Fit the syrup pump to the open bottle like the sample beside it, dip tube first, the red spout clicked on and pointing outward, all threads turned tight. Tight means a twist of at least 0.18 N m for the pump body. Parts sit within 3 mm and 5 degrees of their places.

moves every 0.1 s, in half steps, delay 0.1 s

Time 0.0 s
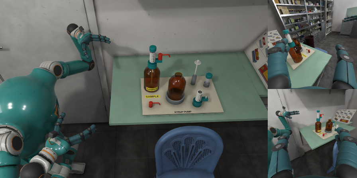C547 R440680374545507589589502455126t500425646i512574647m488574647e377733291 L446678495570506429429520432126t500575645i512426647m488426647e413749545

hold
R500494500 L498494500e494494503
R498476500500500498500e498478500 L498478502500500498500e483480508
R496458501e496460501 L496460501e476464511
R496448501e496448501 L496448501e476452511
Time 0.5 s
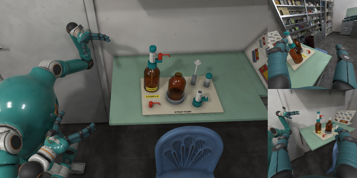C547 R440676374545507589589501455126t500425646i512574647m488574647e377730291 L445674495570506429429520432126t500575645i512426647m488426647e411747546

R496446499e496446501 L498446500e476448511
R500452500500500500500e494450503 L500450500500500500500e477454507
R502460498e491456505 L500460500e473462502
R504476499e487468508 L504476499e466476495
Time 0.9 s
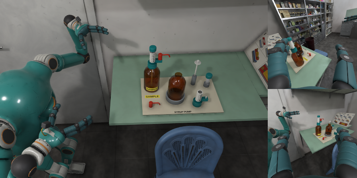C547 R439664374545506589589500455126t500425646i512574647m488574647e376719291 L445662495570505429429521432126t500575645i512426647m488426647e406735548

R506498499499500504500e489488509 L506498499500500502500e470494496
R506506499 L506506501e484502500
L504504501500500502500e495500503
L498496500
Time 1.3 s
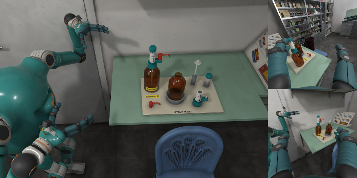C547 R440664374545507589589502455126t500425646i512574647m488574647e374715293 L446662495570507429429520432126t500575645i512426647m488426647e400733547

hold
hold
B500499502
B502496506
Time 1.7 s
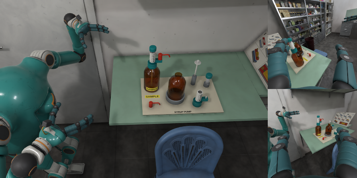C547 R440663374545507589589502455126t500425646i512574647m488574647e374715293 L446662495570506429429519432126t500575645i512426647m488426647e400732548

B503493511
B504490516
B505488520
B506485524
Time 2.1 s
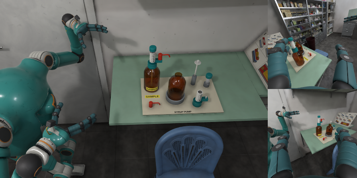C547 R443663374541507591591502458126t500425646i512574647m488574647e379715290 L444661496572506431432519430126t500575645i512426647m488426647e397732546

R500500500 B508482529
B509479533
B510477537
B511475541
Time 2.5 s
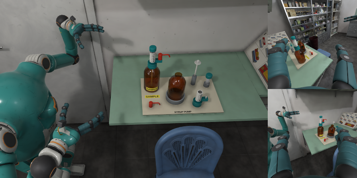C547 R450663374533507594594502467126t500425646i512574647m488574647e393715286 L440661496579506438438519424126t500575645i512426647m488426647e389732542

B512474544
B513472547
L502500500 B514469550
B514467553
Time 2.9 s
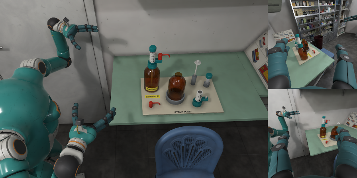C547 R460663377519507598598502481126t500425646i512574647m488574647e416715281 L433661495586506450450519416126t500575645i512426647m488426647e378732535

B515466555
B516465558
B517465559
B517464560
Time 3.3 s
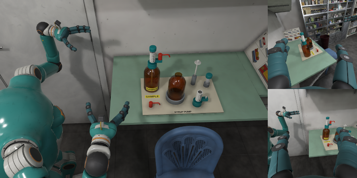C547 R473663381502507600600502498126t500425646i512574647m488574647e445715279 L426661493594506466465520408126t500575645i512426647m488426647e364732522

B517463561
B518462563
B518461563
B518461563
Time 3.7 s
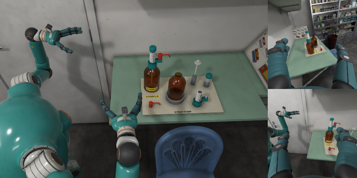C547 R485663388483507598599502517126t500425646i512574647m488574647e477715283 L418661489599506484483520403126t500575645i512426647m488426647e352732507

B518462563
B517463563
B517463561
B517464559
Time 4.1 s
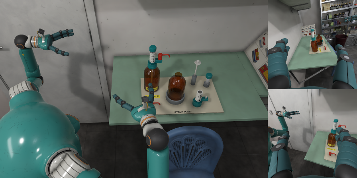C547 R497663398465507593593502535126t500425646i512574647m488574647e509715293 L411661484600506503502520402126t500575645i512426647m488426647e343732488

B516465558
B515466556
B515468553
B514469551
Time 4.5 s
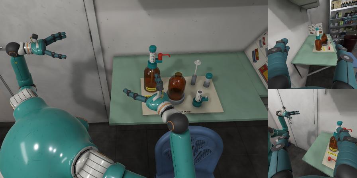C547 R505663408449507586586502551126t500425646i512574647m488574647e536715308 L406661478598506521519520404126t500575645i512426647m488426647e338732470

B513471548
B512473545
B511474542
B510477538
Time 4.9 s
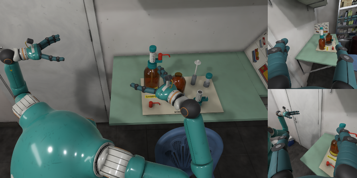C547 R511663418437507577577502563126t500425646i512574647m488574647e556715323 L402661473594506535533520408126t500575645i512426647m488426647e336732455

B509479534
B508482529
B507484525
B506487521
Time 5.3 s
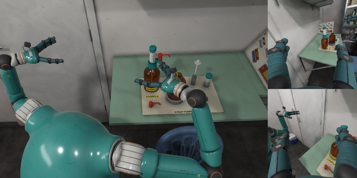C547 R514663425429507570571502571126t500425646i512574647m488574647e569715336 L400661469590506544542520411126t500575645i512426647m488426647e336732443

B504490517
B503493512
B502495507
B501498503
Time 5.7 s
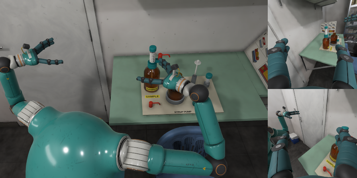C547 R515663429426507567567502574126t500425646i512574647m488574647e575715344 L399661467587506548546520414126t500575645i512426647m488426647e336732438

B500499502
B500499502
B501498503
B501497505
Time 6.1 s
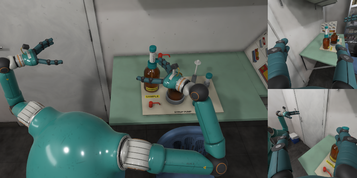C547 R514663429426507567567502574126t500425646i512574647m488574647e576715345 L399661467587506549547520414126t500575645i512426647m488426647e337732437

B502495507
B502495508
B502494510
B503493511
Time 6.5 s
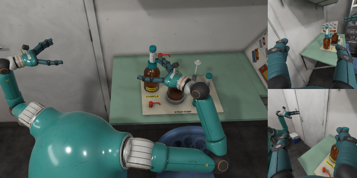C547 R515663431424507565565502576126t500425646i512574647m488574647e578715347 L399661466586506551549520415126t500575645i512426647m488426647e337732435

B503493512
B503492512
B503492513
B504491514
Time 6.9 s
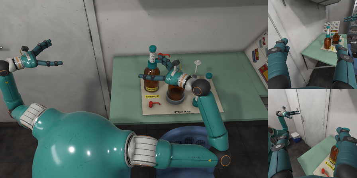C547 R516663434422507562562502578126t500425646i512574647m488574647e582715352 L398661464584506554552519417126t500575645i512426647m488426647e338732431

B504491515
B504491516
B504490516
B504490516
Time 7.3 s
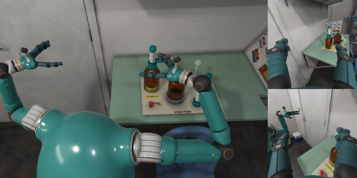C547 R516663437419507558559502581126t500425646i512574647m488574647e586715359 L397661462581506558556519419126t500575645i512426647m488426647e338732426

B504490515
B504490515
B504491515
B504491515
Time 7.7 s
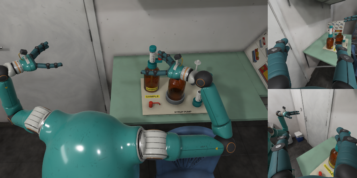C547 R517663441416507554555502584126t500425646i512574647m488574647e590715366 L397661460579506561559520422126t500575645i512426647m488426647e340732422

B504491515
B503492514
B503492512
B503493511
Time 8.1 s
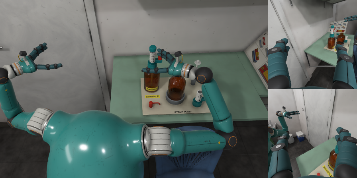C547 R517663445414507550551502586126t500425646i512574647m488574647e595715374 L397661458576506565563520425126t500575645i512426647m488426647e342732416

B503494511
B502494510
B502495508
B502496506
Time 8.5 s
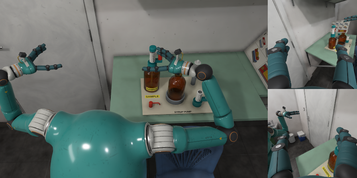C547 R517663447413507548548502588126t500425646i512574647m488574647e596715378 L396661457574506567565519427126t500575645i512426647m488426647e342732414

B501497505
B501498504
hold
hold
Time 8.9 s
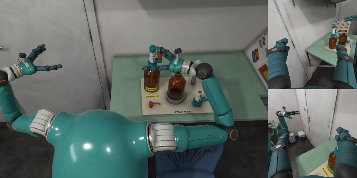C547 R518663448412507547547502588126t500425646i512574647m488574647e597715380 L396661456573506568566520428126t500575645i512426647m488426647e343732412

B500499501
B500498502
B501498503
B501498504
B501497505
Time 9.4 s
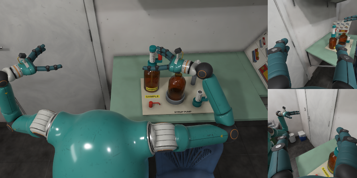C547 R518663448412507546546502589126t500425646i512574647m488574647e598715381 L396661456572506569567520428126t500575645i512426647m488426647e343732411

B501496506
B502496506
B502496507
B502495507
